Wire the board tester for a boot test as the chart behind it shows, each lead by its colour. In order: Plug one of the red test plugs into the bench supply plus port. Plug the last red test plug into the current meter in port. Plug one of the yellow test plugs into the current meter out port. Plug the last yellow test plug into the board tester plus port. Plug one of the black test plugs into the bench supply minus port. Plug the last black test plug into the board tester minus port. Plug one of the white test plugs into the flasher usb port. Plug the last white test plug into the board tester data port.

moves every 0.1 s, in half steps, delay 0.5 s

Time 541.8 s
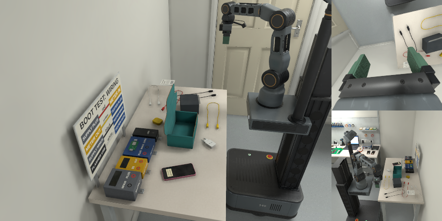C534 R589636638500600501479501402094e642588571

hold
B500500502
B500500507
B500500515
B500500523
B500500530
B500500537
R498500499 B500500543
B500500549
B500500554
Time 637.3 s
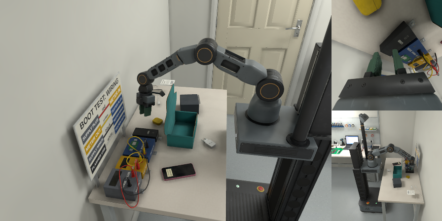C534 R462692523489597480557489418030e538602510

R507502563504562495500
R509504564504562495500
R511506564505562497500
R513506565507562498500
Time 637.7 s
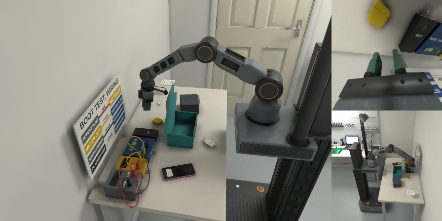C534 R463692537485598489513491401030e540602514

R516508564507562498500
R517510566506564500500
R520510569506562500500
R522512570508562500500
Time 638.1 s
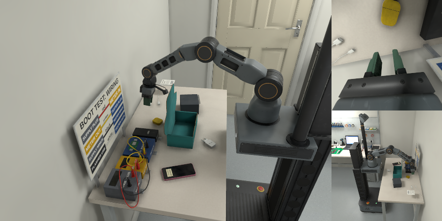C534 R465692551485599500467494406030e540604519

R524516570510562501500
R523522572510562503500
R524532570510560503500
R521542561510554503500
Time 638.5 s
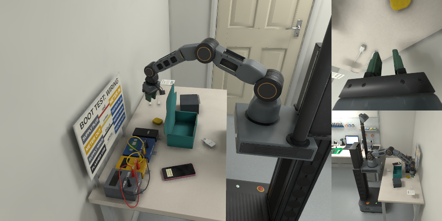C534 R468694565488599510428498431030e541607523

R515550545510544503500
R509548526506528502500
R505540512502512501500
R501522504
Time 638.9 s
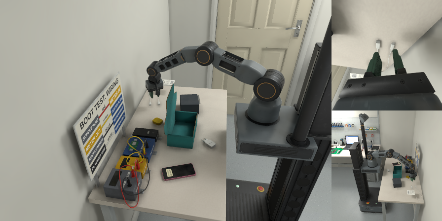C534 R474699581494598521404500471030e542614529

R500506500502500501500
hold
hold
R506514502501498498500
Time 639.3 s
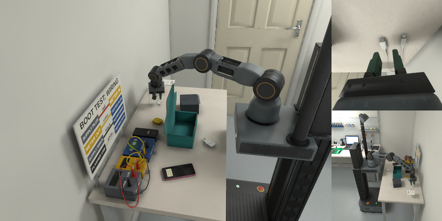C534 R476709588498597526400500493030e541624532

R511526504
R510530503500498500500
R504524501
R501520498
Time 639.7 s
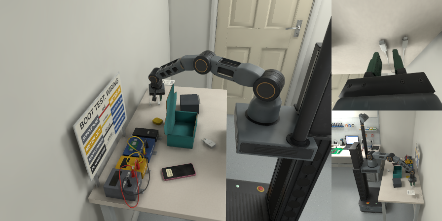C534 R476710588498596527400500493030e541625532

R498514499
hold
hold
hold
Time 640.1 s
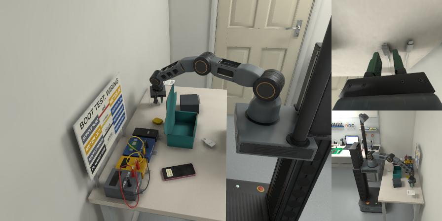C534 R478716588498596527400500491030e541627532

R502500501500500500470
hold
R500500500
hold
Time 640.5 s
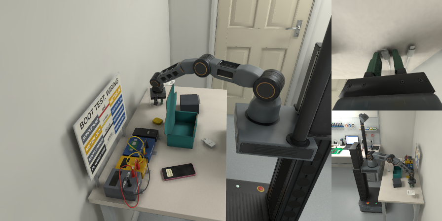C534 R478717588498596527400500491030e541629532

hold
hold
hold
hold
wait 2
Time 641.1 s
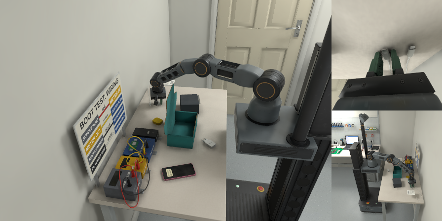C534 R478717588498596527400500491015e541629532

R502478501502500501500
R504450501
R507418504501504503500
R516402509502510501500
R528396517502514501500
R538400525502516501500
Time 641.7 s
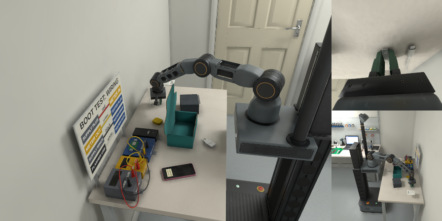C534 R478717588498596527400500491014e541629532

R547406530502520501500
R559414533502522501500
R568422538500524500500
R575430540500528500500
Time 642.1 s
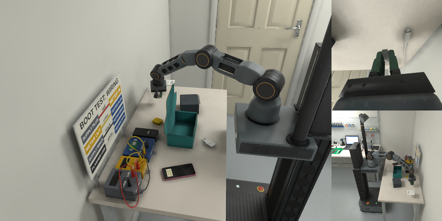C534 R480699589498596529400499496014e544611531

R582438538500530500500
R587446538502532501500
R593452538502534501500
R595460536502536501500
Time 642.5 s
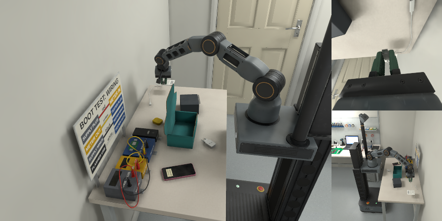C534 R491679596501595530401498511014e553597532

R598468535501538503500
R603476532501540503500
R606486531501542503500
R605492527503542503500
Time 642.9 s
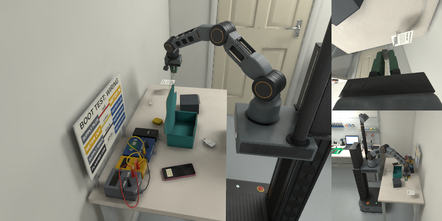C534 R510666605507595530406497534014e563587533

R592502521503538503500
R573510515501530503500
R553514510499524502500
R538514506500516500500
